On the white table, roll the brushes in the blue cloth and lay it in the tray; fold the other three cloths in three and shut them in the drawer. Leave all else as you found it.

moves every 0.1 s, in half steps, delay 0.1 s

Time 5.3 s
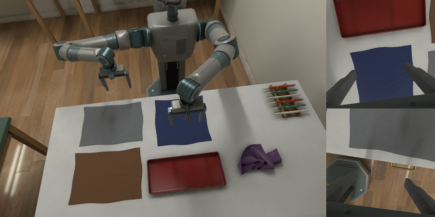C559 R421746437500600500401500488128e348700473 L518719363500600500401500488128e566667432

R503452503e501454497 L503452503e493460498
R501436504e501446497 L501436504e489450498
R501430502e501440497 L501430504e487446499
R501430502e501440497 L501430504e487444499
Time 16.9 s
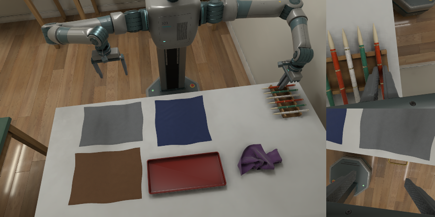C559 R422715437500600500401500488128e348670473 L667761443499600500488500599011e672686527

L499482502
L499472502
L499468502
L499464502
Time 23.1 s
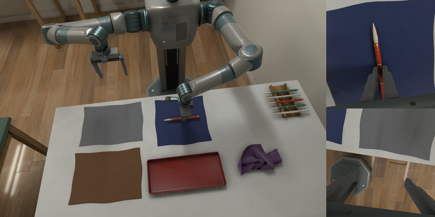C559 R421716437500600500401500488128e348670473 L518764391500600500490500599011e593675425

hold
hold
L501500503
hold
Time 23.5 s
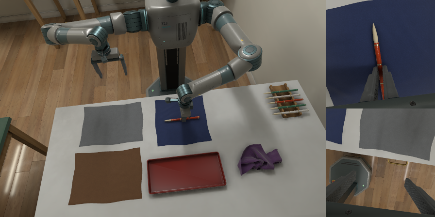C559 R421716437500600500401500488128e348670473 L518765391500600500490500599011e593675425

hold
L501498503500500500510
L501498503500500500509
hold
hold
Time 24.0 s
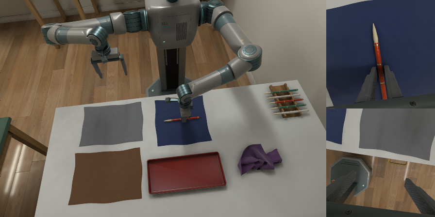C559 R421716437500600500401500488128e348670473 L518765391500600500490500599020e593675425

hold
hold
L504484501
L504468501
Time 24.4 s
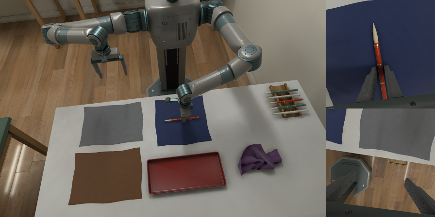C559 R421716437500600500401500488128e348670473 L518765391500600500490500599020e593675425

L506454502
L509448504
L517448505
L530450506499500502504
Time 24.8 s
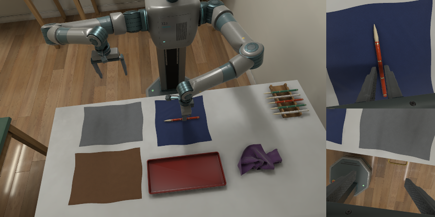C559 R421716437500600500401500488128e348670473 L519758391500600500490500599020e595671426

L548452509e542468519
L565456509
L577462512500500500500
L587470514
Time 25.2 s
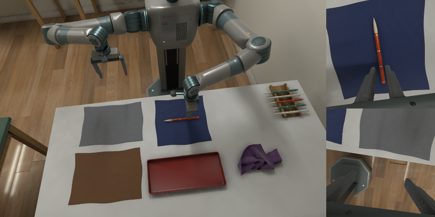C559 R421716437500600500401500488128e348670473 L528751392500600500490500599024e603666430

L591478515
L594486518500500500503
L599492522e578496542
L604494527
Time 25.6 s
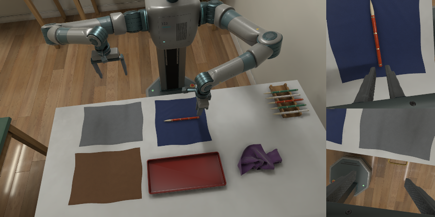C559 R421716437500600500401500488128e348670473 L542748395499600499490500599027e616665436

L610494531
L616494538
L623494543
L628494545501498498500e593502579
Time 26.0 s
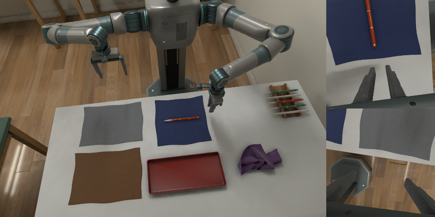C559 R421716437500600500401500488128e348671473 L560747400499600499490501599027e631666446

L631494549e594502587
L632494551e590504592
L635496554e591512601
L638496553e587518606
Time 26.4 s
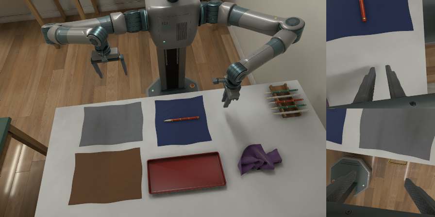C559 R421716437500600500401500488128e348670473 L581747407500600499489501599027e647666461

L640498554e581518610
L637498555e574520612
L637498555e567524613
L635496554e558524612
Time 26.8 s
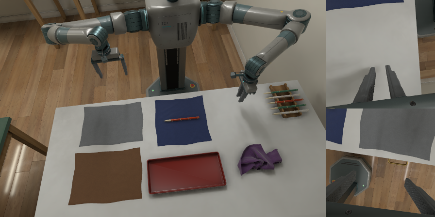C559 R421716437500600500401500488128e348670473 L603746416500600499489501599027e659669480

L634496552500498500500e550522611
L631498550
L628498547
L624498546
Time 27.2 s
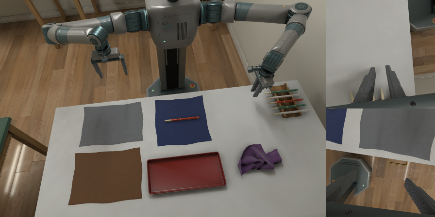C559 R421716437500600500401500488128e348670473 L624746423499600499488501599027e667674498

L619498541
L612498537
L606498532
L599500527
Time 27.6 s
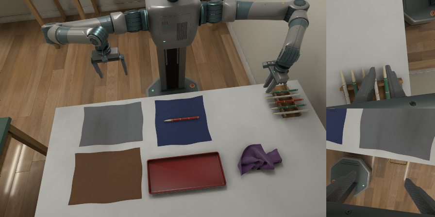C559 R421715437500600500401500488128e348670473 L643746429499600499488500599027e671678510

L597506522
L593512520
L590524517501500498500
L583532514
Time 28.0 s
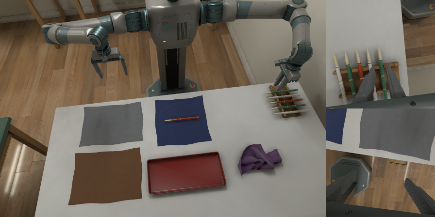C559 R421716437500600500401500488128e348670473 L658748432499600500488500599027e672681517

L568538512
L552538510
L534536507
L517534505
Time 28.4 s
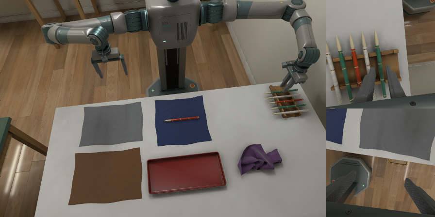C559 R422715437500600500401500488128e348670473 L668754434499600500488500599027e672683519

L506532502
L501530503e498498495
L499526502
L500518500
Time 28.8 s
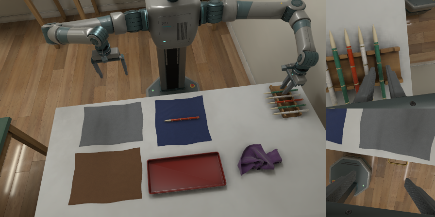C559 R422715437500600500401500488128e348670473 L669760434500600500488500599027e672683519

L499510502
L499504502
hold
hold
